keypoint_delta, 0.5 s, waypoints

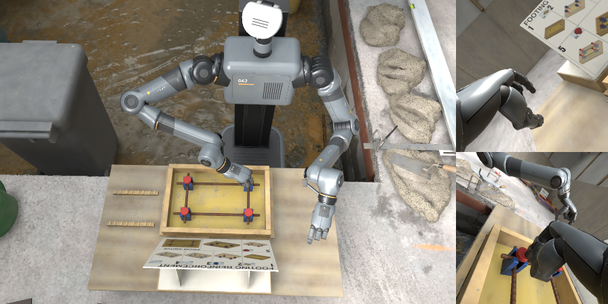R 58 1329 533, 24 96 -10, 90 -26 -35, 0, tips 24 44 81, 23 46 123, 6 44 75, -13 40 67. L 298 1273 299, -2 92 -39, 30 38 87, 33, tips 16 -12 123, 27 -80 125, 6 -44 75, -13 -40 67. Base. Camera 1609, -1 89 45, 100 1 0

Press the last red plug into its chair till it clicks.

R499522502498500500498500500t500500500i500500500m500499500r500500500 L501501499500501504497498496t500500500i500500500m500500500r500500500 B500500500
